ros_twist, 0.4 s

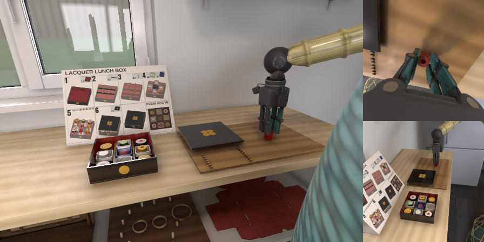R 664 -151 61, -1 -1 -100, 14 -99 0, 25. Base. Camera 29 233 356, 93 -10 -36, -11 -99 -3

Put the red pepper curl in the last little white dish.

twist: {linear: {x: -0.008, y: 0.036, z: 0.123}, angular: {x: 0.00, y: 0.00, z: 0.00}}
gripper: {position: 0.022}
cmd_vel: {linear: {x: 0.000, y: 0.000}, angular: {z: 0.000}}
